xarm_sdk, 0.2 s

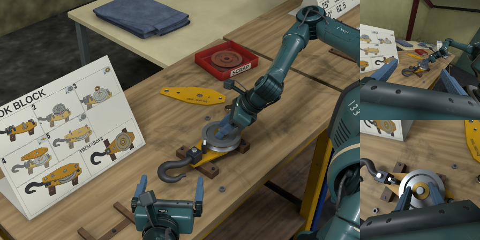R 468 -101 74, 57 10 -81, 19 -98 1, 43. L 438 320 261, 28 -96 -7, -95 -29 7, 110. Base. Camera 141 946 996, 31 -71 -63, -91 -40 0
right.set_servo_cartesian([467.9, -101.2, 74.1, 179.6, -35.5, 11.2])
right.set_gripper_position(329)
left.set_servo_cartesian([437.6, 319.6, 260.8, 133.0, -84.1, -26.4])
left.set_gripper_position(850)
base.move(0.0, 0.0, 0.0)

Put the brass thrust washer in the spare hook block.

right.set_servo_cartesian([467.4, -102.5, 71.1, 179.5, -35.3, 11.1])
right.set_gripper_position(252)
left.set_servo_cartesian([437.7, 319.5, 260.7, 133.0, -84.1, -26.4])
base.move(0.0, -0.1, 0.0)
